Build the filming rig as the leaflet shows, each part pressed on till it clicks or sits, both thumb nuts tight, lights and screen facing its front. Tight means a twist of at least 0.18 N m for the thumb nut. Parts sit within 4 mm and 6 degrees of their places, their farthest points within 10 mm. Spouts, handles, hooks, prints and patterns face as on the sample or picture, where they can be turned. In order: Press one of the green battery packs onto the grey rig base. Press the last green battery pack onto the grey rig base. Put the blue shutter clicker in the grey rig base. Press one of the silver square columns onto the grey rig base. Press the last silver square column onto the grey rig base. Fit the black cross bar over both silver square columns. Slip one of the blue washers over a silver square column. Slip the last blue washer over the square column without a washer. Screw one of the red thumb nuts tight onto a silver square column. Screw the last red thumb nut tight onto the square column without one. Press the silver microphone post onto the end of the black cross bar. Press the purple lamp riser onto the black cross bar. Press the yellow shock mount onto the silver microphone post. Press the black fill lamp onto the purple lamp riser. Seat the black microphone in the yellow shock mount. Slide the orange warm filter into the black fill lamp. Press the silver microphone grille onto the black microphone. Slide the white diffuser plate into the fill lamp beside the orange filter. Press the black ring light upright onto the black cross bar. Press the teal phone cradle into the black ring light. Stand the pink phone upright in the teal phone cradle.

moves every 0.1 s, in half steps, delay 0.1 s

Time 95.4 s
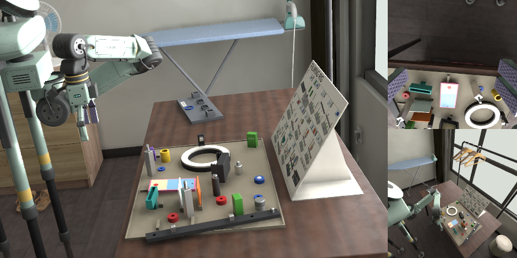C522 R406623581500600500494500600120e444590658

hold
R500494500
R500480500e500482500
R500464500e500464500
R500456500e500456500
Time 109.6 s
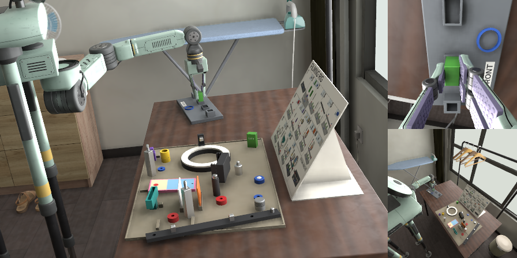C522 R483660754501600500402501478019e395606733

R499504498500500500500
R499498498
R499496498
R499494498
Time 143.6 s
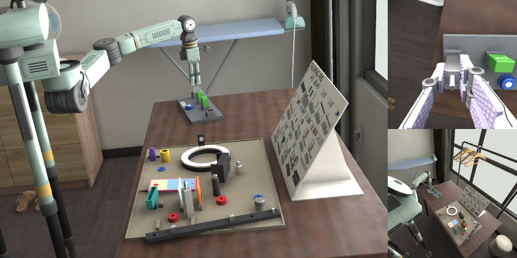C522 R478652776500600501523500403019e399601731

hold
hold
R500492500
R500474500
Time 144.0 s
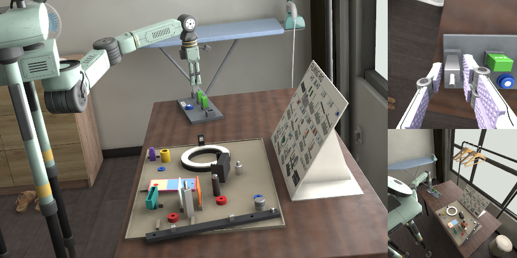C522 R478652776501600501523500403030e400601731

R502452499
R501434497
R499428485500500500504
R496432463500498500500
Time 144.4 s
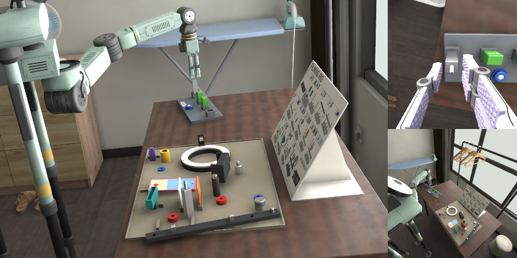C522 R479642775501600501523500403030e401596730

R497442435
R497456413500498500500
R497466398498496501500
R497474392
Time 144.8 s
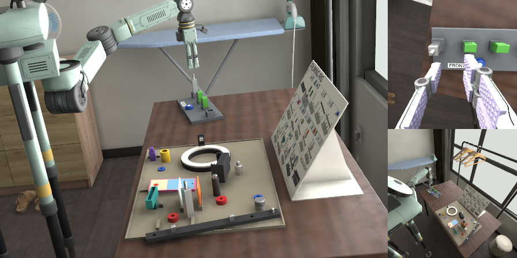C522 R478629762501600501524501403034e396589729

R498480394498496501500
R495484393498496501500
R497488390498496501500e491492499
R496490388498496501500
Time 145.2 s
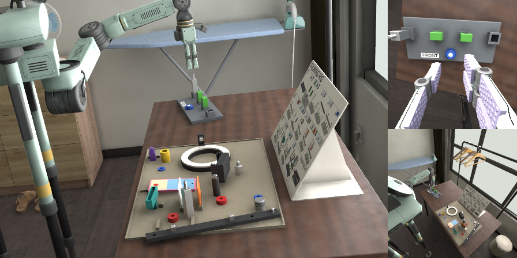C522 R477624739501600501527501404034e390585729

R497492390498496501500
R498494389498496501500
R498494389
R498496387498496501500
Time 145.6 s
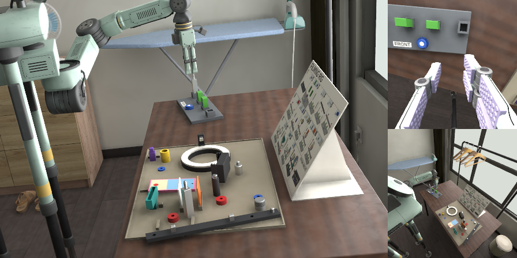C522 R477622715501600502530501405034e389582728

R498498387498496501500
R498498387498496501500
R498498389
R497500390498496501500e546498487
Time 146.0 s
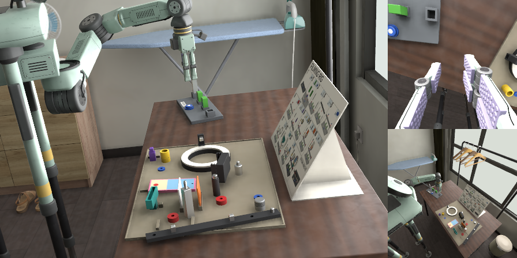C522 R476621690500600502533502405034e395577725

R497500390e558512489
R498502389497496499500e557500480
R497502390e564502476
R497502390498496501500e572508470
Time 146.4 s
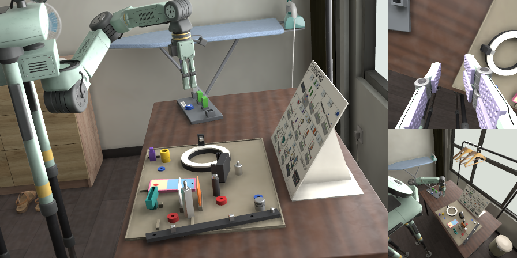C522 R475621666501600501535501406034e406576721

R498504394e567496464
R497504392498496501500e573500457
R497504392e578510453
R498506389498496501500e572500442
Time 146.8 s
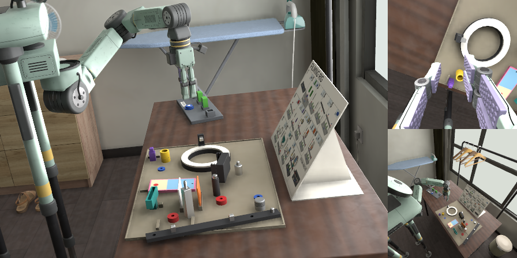C522 R475621642500600501538501407034e422576713

R498508389e572502436
R497506392497496499500e573512434
R497508390e568504425
R497510390499496498500e565508417
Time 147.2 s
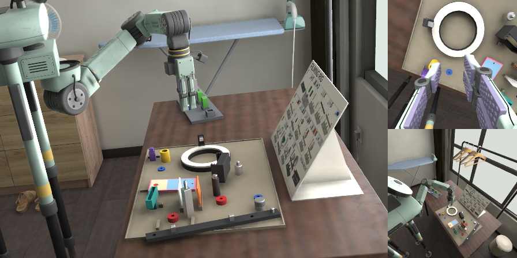C522 R474623617500600501540501409034e439577699

R495508393500496500500e563518414
R497510392498496501500e553510409
R498512394e539498410
R497512392499498498500e532496409
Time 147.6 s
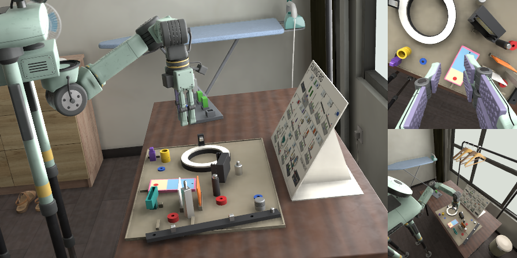C522 R473625593499600501543501410034e452579679

R498514389499496498500
R498516394497496499500
R499518396497496499500
R497520392
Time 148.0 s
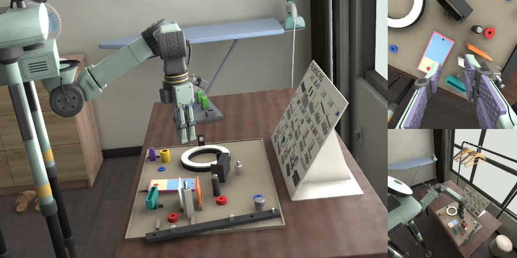C522 R473628569500600501545501411034e459578657

R498526394497498499500
R498530400497496499500
R500532421
R500532451
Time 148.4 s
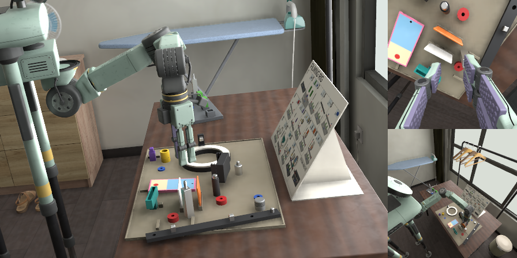C522 R472634546500600501548501412034e460581635

R502524478
hold
hold
R503500501
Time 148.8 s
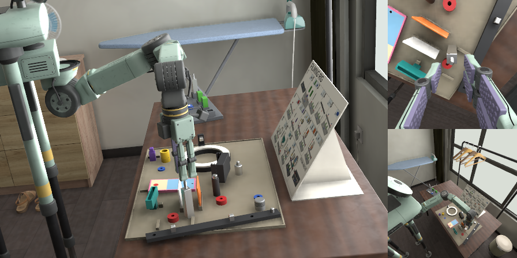C522 R472639539500600500548500412034e460584628

hold
hold
R501508502
R499520503
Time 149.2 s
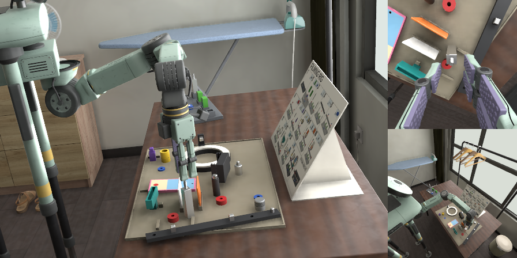C522 R472639539500600500548500412034e460584629

R499536503
R500548500
R500552500
R500550500
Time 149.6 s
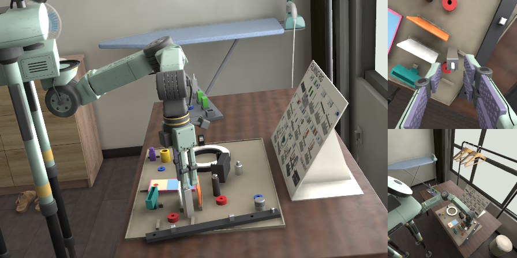C522 R472646539500600500548500412034e461587629

R500538500
R500524500
R500512500
R500504500
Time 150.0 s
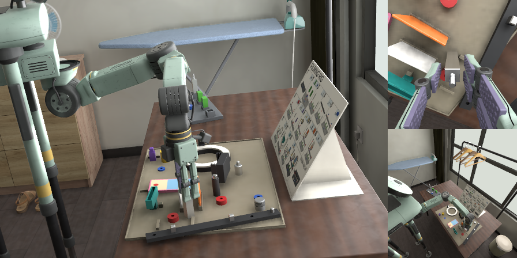C522 R472655540500600500548500412034e463590629

hold
R500500500500500500476
hold
hold
hold
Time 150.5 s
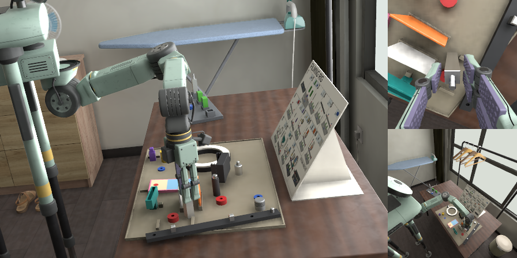C522 R472655540500600500548500412031e463591630

hold
hold
hold
hold
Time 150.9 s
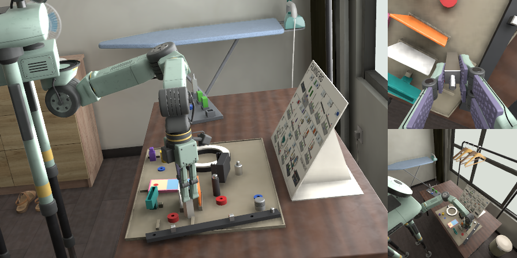C522 R472655539500600500548500412019e463591630

hold
hold
hold
hold
R500482500
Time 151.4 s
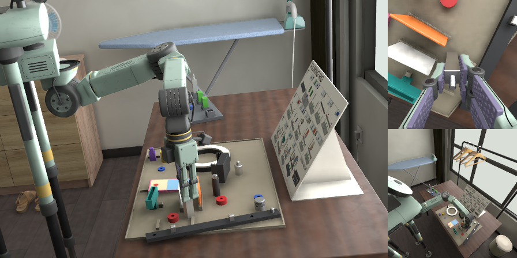C522 R472655539500600500548500412019e463591630

R500462500
R499440503e494478500
R501424508e493474503
R504424533
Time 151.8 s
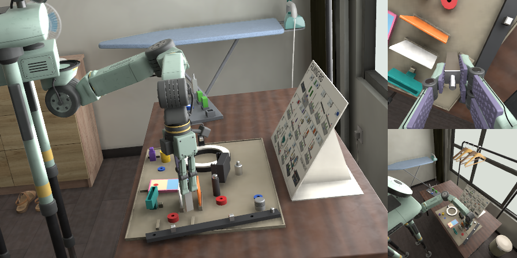C522 R472648540500600500548500412019e462588630

R506436562502502499500
R511452586501504502500
R512464598501506502500
R513478606
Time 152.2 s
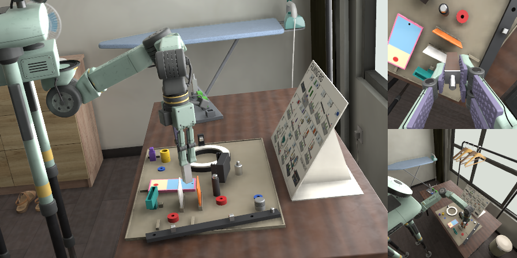C522 R473633552500600500547500412019e461581641

R512484609503504501500
R512488611503506501500
R514492610500506500500
R514496610501504502500e475512597
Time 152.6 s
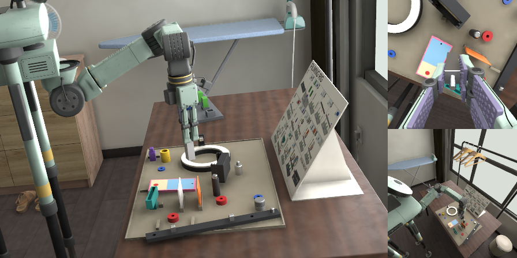C522 R476629576501600500543500410019e458578663

R512498611501504502500e472518594
R514500608503506501500
R514500608503506501500
R512502611500506500500
